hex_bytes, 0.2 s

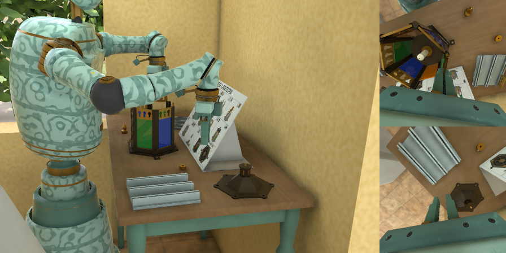R 55 374 1094, 0 100 0, 21 0 98, 17. L -120 349 1581, 5 100 -2, 29 0 96, 3. Base. Camera 1336, 1 29 96, 100 -2 0

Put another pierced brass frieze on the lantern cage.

800800800800800800D877FA80280F7FD820801FFF800800800
